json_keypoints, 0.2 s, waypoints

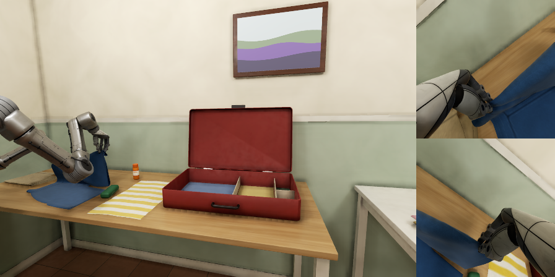R 640 -189 247, -1 1 -100, 100 0 -1, 0, tips 16 37 134, 25 52 135, 6 53 136, -11 51 132. L 646 178 141, -1 0 -100, -100 -1 1, 0, tips 17 -41 135, 25 -55 136, 6 -56 136, -11 -51 131. Base. Camera -496 -1246 509, 95 29 -14, 29 -96 -2
{"right": {"points": [641.8, -190.4, 366.8, 630.3, -189.4, 247.0, 650.3, -189.4, 246.7], "thumb": [16.3, 37.2, 134.2], "index": [25.0, 51.7, 134.9], "middle": [6.2, 53.5, 136.4], "ring": [-11.1, 51.0, 131.7]}, "left": {"points": [647.5, 178.1, 260.6, 636.4, 177.9, 140.7, 656.4, 178.0, 140.5], "thumb": [16.8, -40.5, 134.8], "index": [25.4, -55.1, 136.0], "middle": [5.7, -55.6, 135.5], "ring": [-11.1, -51.4, 131.2]}, "base": [0.0, 0.0, 0.000]}

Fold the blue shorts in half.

{"right": {"points": [657.3, -190.9, 367.5, 646.3, -189.8, 247.6, 666.3, -189.9, 247.5], "thumb": [21.3, 75.8, 115.9], "index": [18.6, 30.7, 123.9], "middle": [5.3, 40.0, 129.3], "ring": [-11.1, 51.7, 131.6]}, "left": {"points": [662.5, 177.8, 260.7, 652.0, 177.6, 140.8, 672.0, 177.6, 140.7], "thumb": [21.7, -80.0, 114.0], "index": [18.9, -30.8, 123.9], "middle": [5.4, -43.5, 128.8], "ring": [-11.1, -51.4, 131.8]}, "base": [-13.7, 0.8, 0.001]}
